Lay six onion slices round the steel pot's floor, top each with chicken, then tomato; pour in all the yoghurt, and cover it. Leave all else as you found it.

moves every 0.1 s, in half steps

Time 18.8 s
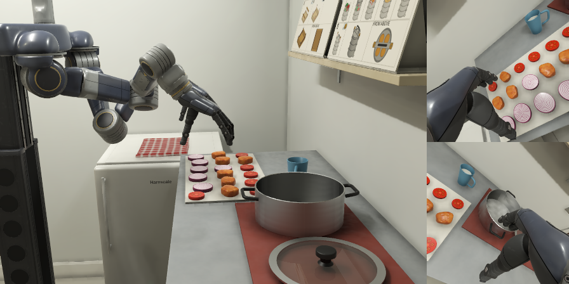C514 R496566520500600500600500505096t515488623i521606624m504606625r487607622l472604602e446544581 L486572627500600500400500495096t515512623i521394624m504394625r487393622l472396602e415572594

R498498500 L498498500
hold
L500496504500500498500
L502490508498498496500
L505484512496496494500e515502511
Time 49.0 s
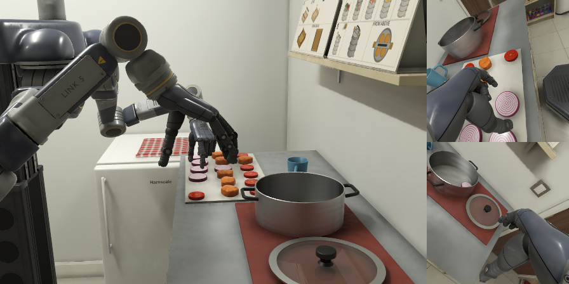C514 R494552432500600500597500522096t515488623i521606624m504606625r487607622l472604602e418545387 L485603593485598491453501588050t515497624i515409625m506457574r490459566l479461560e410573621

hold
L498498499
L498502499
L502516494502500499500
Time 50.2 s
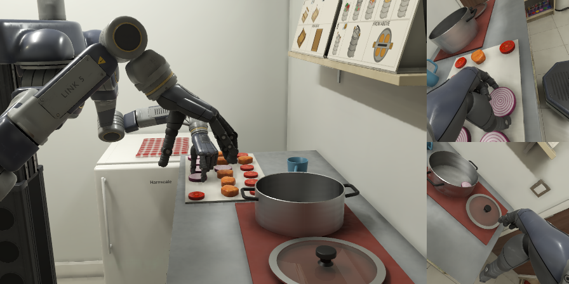C514 R494552432500600500597500522096t515488623i521606624m504606625r487607622l472604602e418545387 L486614591485599492453500588039t515491624i515416625m506457574r490459566l479461559e410577618

hold
Lm500500497r500500497l501500497
Li500506500m500500497r500500497
Lm500500497l500499498
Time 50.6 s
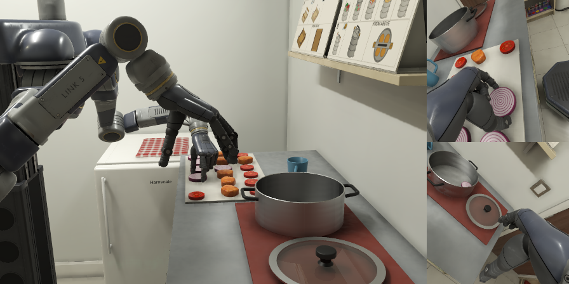C514 R494552432500600500597500522096t515488623i521606624m504606625r487607622l472604602e418545387 L486614591485599492453500588039t515490624i515417625m506457570r490460562l479461556e410577618

hold
Lm500500498r500499498l500499499
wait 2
L498494499
L498482499
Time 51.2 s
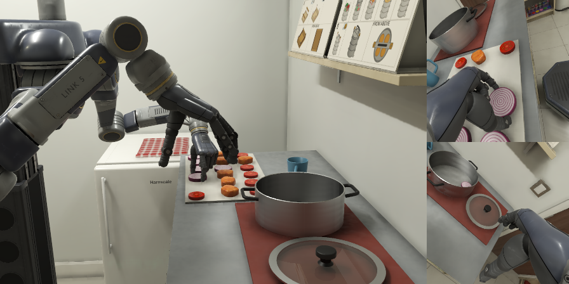C514 R494552432500600500597500522096t515488623i521606624m504606625r487607622l472604602e418545387 L486613591485599492453500588039t515491624i515417625m506457567r490459560l478459554e410576618

L501458496500502500500
L509440488
L528440464500504500500
L547450440500508500500e571476521
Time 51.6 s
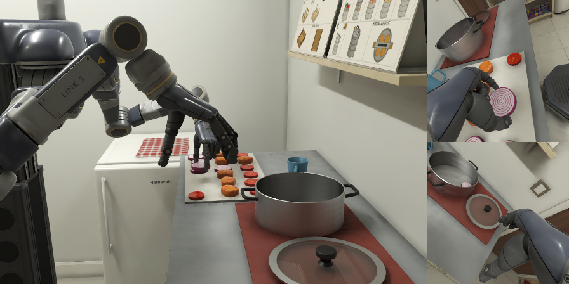C514 R494552432500600500597500522096t515488623i521606624m504606625r487607622l472604602e418545387 L491602585485599493455500590039t515491624i515417625m506457567r490459560l478459554e415573622

L558462426500510500500e587474516
L564468421500510500500e594476506
L564470420500510500500e597476494
L564470420499510498500e599472486
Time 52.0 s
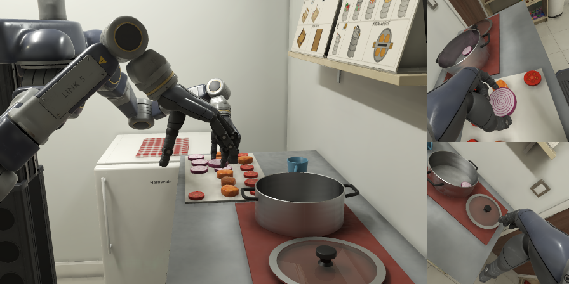C514 R494552432500600500597500522096t515488623i521606624m504606625r487607622l472604602e418545387 L503596571483598494462499592039t515491624i515417625m506457567r490459560l478459554e436567623

L562470419499510498500e596470479
L562470419500510500500e596468471
L562472419500510500500e594466463
L561474417499510498500e590466455
